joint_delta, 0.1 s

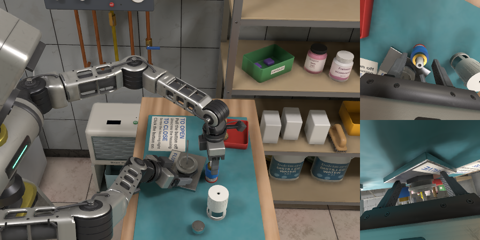R joints 87 -13 -117 78 -147 37 -97, 455 247 38, 51 60 -62, -76 65 0, 88. L joints 90 37 -94 67 -90 85 44, 562 261 84, 3 1 -100, 25 -97 0, 57. Torso joints 419. Base. Camera 584 -580 1018, -11 73 -67, 99 16 1

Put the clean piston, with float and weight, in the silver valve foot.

R489484476470542484477500 L504483503461515523477500 T498 B500500500
